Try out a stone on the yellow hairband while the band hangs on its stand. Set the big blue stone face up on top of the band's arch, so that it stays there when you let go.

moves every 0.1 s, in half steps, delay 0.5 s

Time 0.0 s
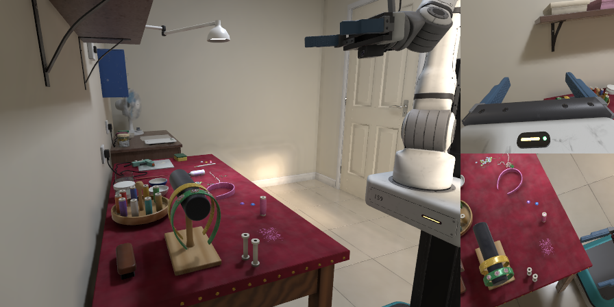C513 R544475388403506477477502597110e659433463

hold
R496508507503502497500
R488520517508504494500
R476538534516506489500
R467556550523508482500
R462568563526510479500
R464574570526510477500
R467576573527510475500
R470578577526510473500
R474580580524508472500
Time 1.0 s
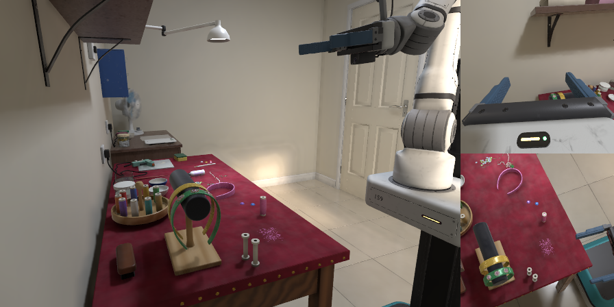C513 R541481393403514481480496598110e659432461

R479582584520506471500
R483580585518506470500
R485580584516506470500
R487580584512504470500
R489580585509504472500
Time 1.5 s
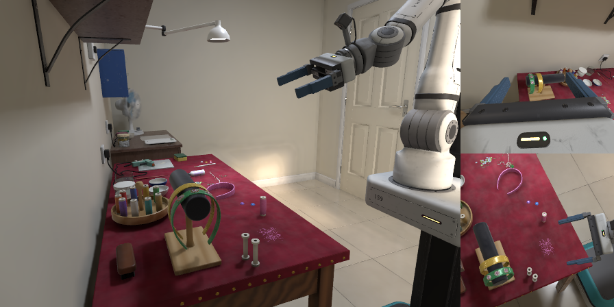C513 R532500411407537495485476596110e657431454

R493580584508504471500
R496582583505502472460
R498582583501500473460
R500580582498500474460
R501578580495502477460
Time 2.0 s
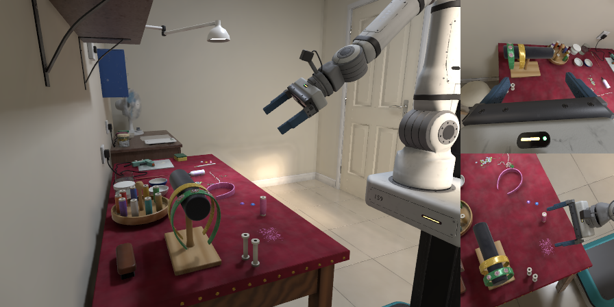C513 R528521433420560505481467593110e648430447

R503580579494500479460
R503580579491500482460
R503580579490500486460
R504580577487498489464
R503578575486498491500
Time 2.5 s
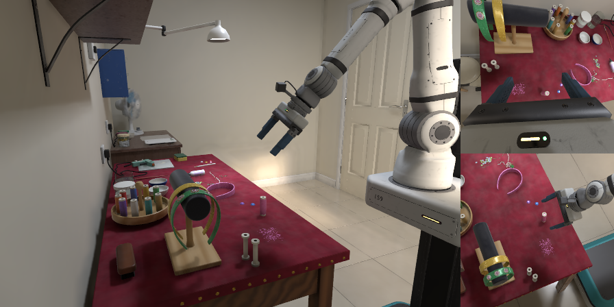C513 R526542454437577506474471592090e631430446

R503578575487498494500
R501580572487498496500
R502582570485498499500
R500584570486498504500
R498582565487496506500
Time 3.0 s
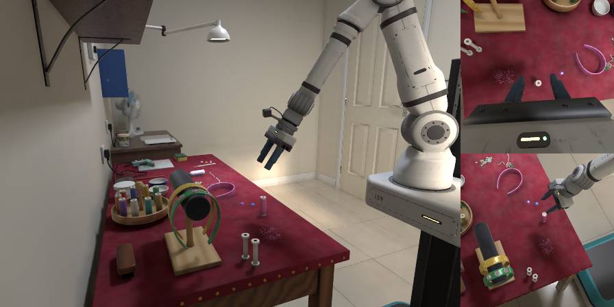C513 R527563475448585497470485594045e610436456

R496580558489496507500
R496566545491496508500
R496548530496498507500
R497526516498500506500
hold
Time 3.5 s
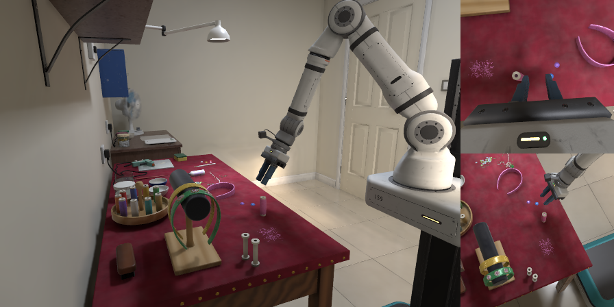C513 R527584494449585485467497594032e592449477

hold
hold
hold
R492506497
R482514496
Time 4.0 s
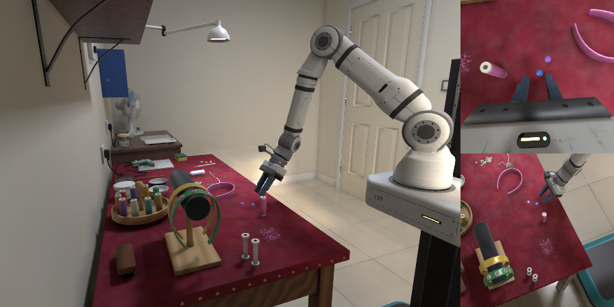C513 R526597503445581479465500594032e585463493

R468524494
R465532493
R473532493
R486528498
R496520501
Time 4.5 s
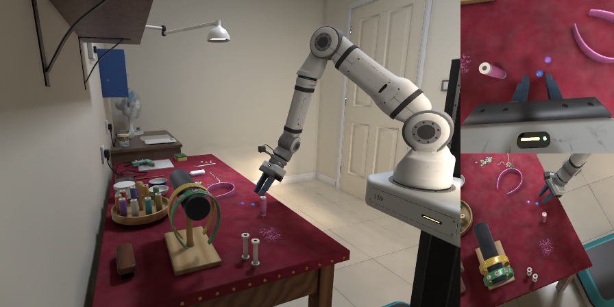C513 R525598502445581480465500594032e584464493

R500516500
hold
hold
R500502500500500500480
hold
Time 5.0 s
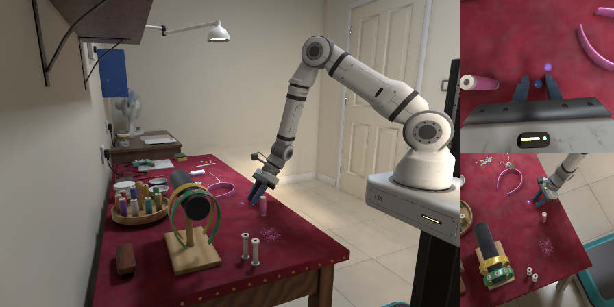C513 R519605501445581480465500594032e577471493

hold
hold
hold
hold
R501496498498500499495
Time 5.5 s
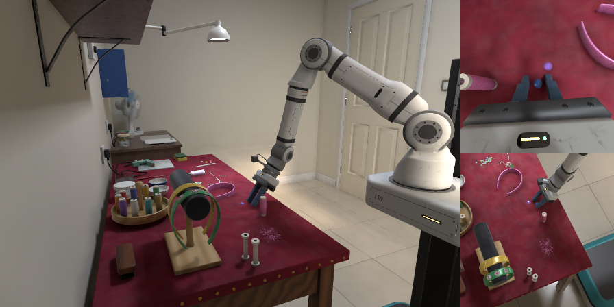C513 R519607501444581480466500594030e577472494

R501486498
R500472500
R499462502
R499460502
R500468500
R500480500
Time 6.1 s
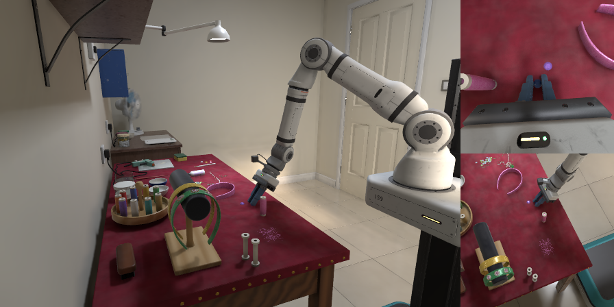C513 R519607501444581480466500594016e577472494

hold
hold
hold
R496486488500498500500
R489470475
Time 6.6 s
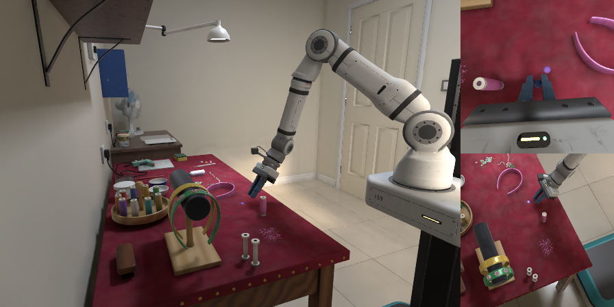C513 R519598501445581479465500594016e581466491

R480452453498496499500
R471440436496492499500
R465432421496490499500
R462432416498490499500
R462434412498490499500
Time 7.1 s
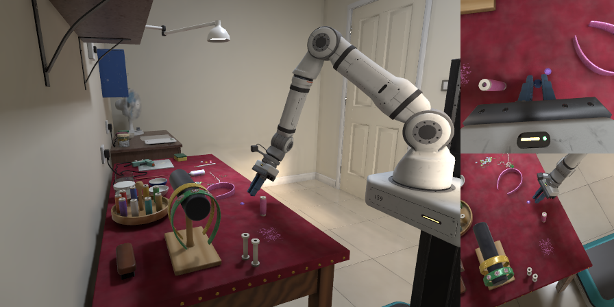C513 R518596500445581479465500594016e581464490

R460436411498488499500
R460440411500488500500
R460442411500490500500
R459442408500490500500
R457442408499490502500
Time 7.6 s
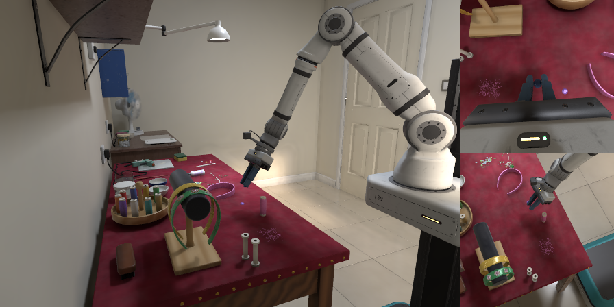C513 R510580481447581474458503591016e584454476

R459446407501492503500
R457446406501492504500
R457448406499492504500
R457450408499494504500
R458454410501494504500
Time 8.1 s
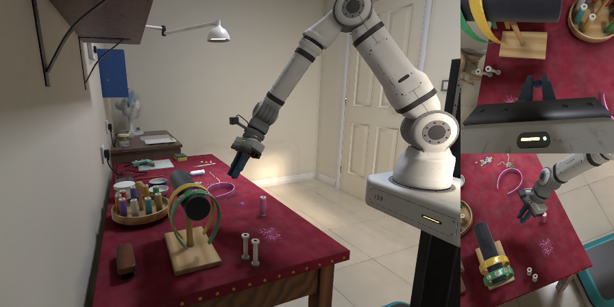C513 R500564458451581469450503586016e588447461

R461460413
R469474433499496502500
R479486455
R490492480
R496496492
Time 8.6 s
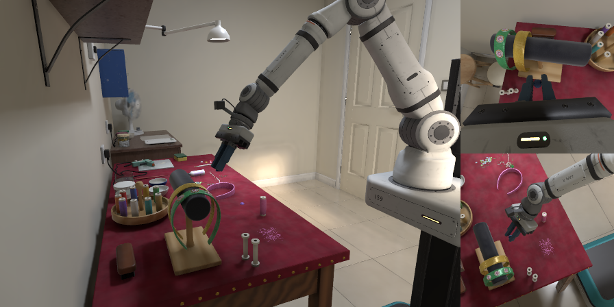C513 R489551433451580466445501583016e589445449

hold
hold
R488506492
R474514483
R459522472
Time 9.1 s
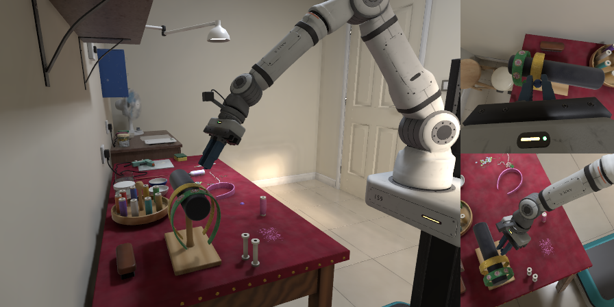C513 R483546420450580465443500582016e588446443

R454526468499500502500
R464526475
R479526487
R493520496
R498512499
hold
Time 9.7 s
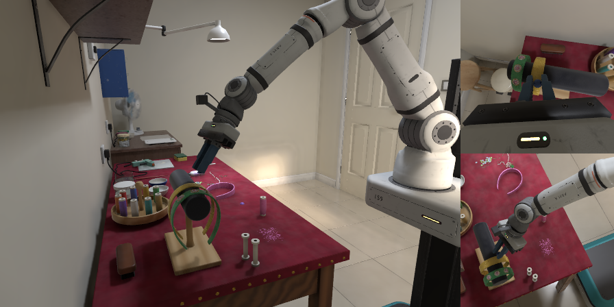C513 R478549417451580465443500582016e583449442

hold
hold
R502500501500500500510
hold
hold
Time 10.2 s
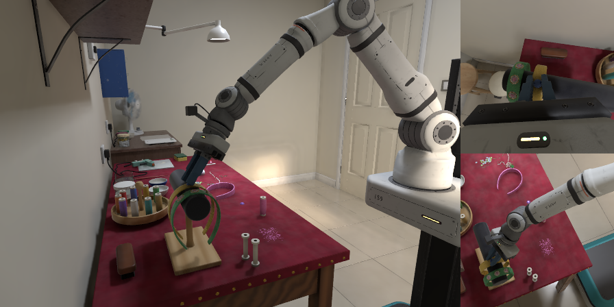C513 R473554413450579465442500582016e577454440

R500500500
R500498500
R500488500
R500476500500500500540
R505460504500500500540
R514446509500500500540
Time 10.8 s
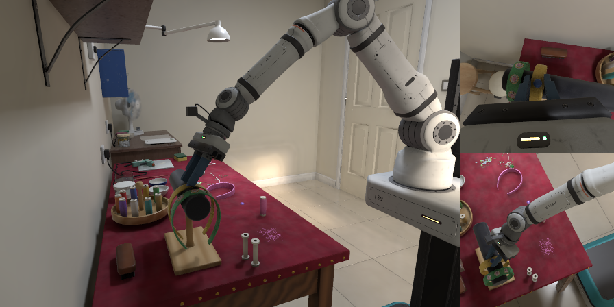C513 R473554414450579465442500582026e578454440

R532436523500500500537
R551434536
R558438540
R553444537
R537460527
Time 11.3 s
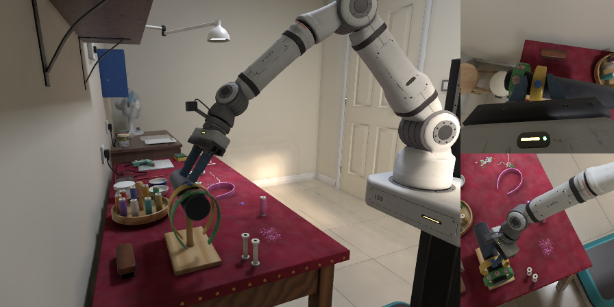C513 R473550414450579465442500582043e580452440

R526474517
R512488508
hold
R500500500
hold
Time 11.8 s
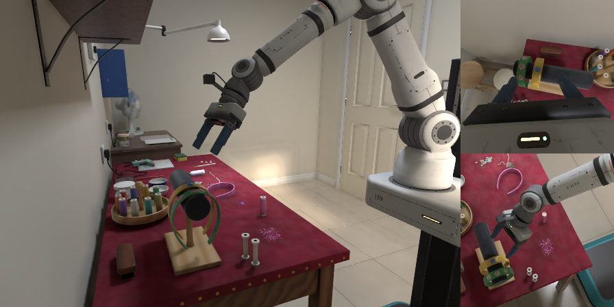C513 R485534422450579465443500582080e595442444

hold
hold
hold
hold
hold
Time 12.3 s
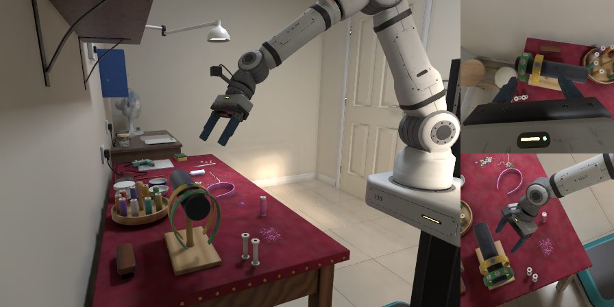C513 R488531424450579465443500582080e599440445

hold
hold
hold
hold
hold
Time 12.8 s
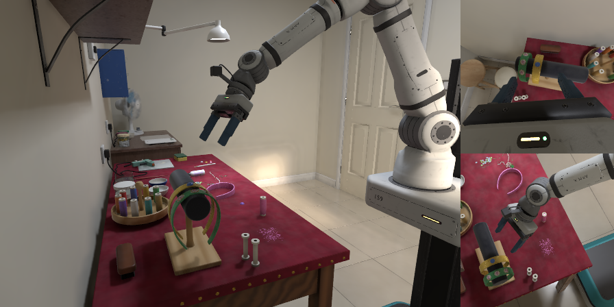C513 R488531424450579465442500582080e599440445

hold
